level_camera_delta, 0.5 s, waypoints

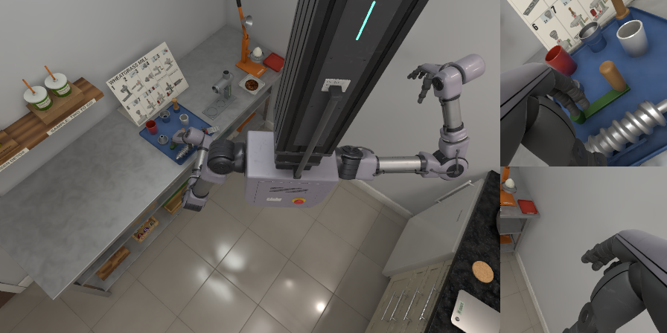R 678 798 772, 1 100 0, 2 0 100, 96, tips 15 -12 123, 26 105 124, 5 106 125, -16 106 122, -40 102 103. L -262 1392 857, -1 100 0, 80 1 -60, 58, tips 15 -10 124, 24 -83 125, 5 -83 125, -14 -84 122, -36 -84 110. Base. Camera 1475, 6 88 46, 100 -7 0

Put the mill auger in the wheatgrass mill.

R500500500t500500500i500500500r500500500 L503554498500500500499t500500500i500500500m500500500r500500500l500500499 B500500500
